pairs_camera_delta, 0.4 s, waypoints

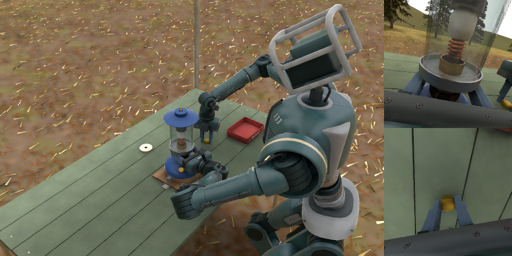R 66 57 1662, 1 84 55, 96 15 -25, 27. L -43 90 1469, -68 -41 60, 73 -38 57, 70. Base. Camera 1015, 0 -83 -56

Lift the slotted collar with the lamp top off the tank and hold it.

R: position x=+0 y=+22 z=+16 rotation rx=+0.0 ry=+1.0 rz=+0.6 grip=-27 | L: position x=+0 y=+0 z=+0 | base forward=+0 left=+0 turn_left=+0.0
